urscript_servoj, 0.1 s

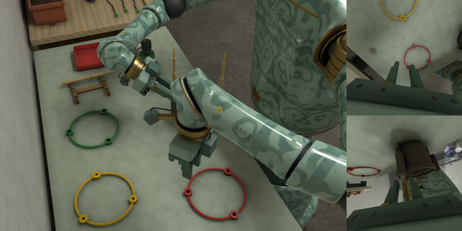R joints 78 13 -79 65 -105 129 30, 415 -16 131, -77 29 -57, -35 -94 0, 28. L joints 100 66 -85 118 132 -116 50, 433 308 204, 0 0 -100, -65 -76 1, 28. Torso joints 285. Base. Camera 546 719 793, -12 -69 -71, -98 18 0
servoj([1.3694, 0.2197, -1.3792, 1.1300, -1.8293, 2.2595, 0.5185]) # right
rq_move(191) # right
servoj([1.7485, 1.1525, -1.4884, 2.0512, 2.2986, -2.0261, 0.8712]) # left
rq_move(190) # left
set_torso([0.285])
set_base([0.000, 0.000, 0.0000])

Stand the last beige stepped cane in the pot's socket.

servoj([1.4127, 0.2080, -1.4058, 1.0689, -1.8248, 2.2996, 0.4558]) # right
set_base([0.000, 0.000, -0.0001])
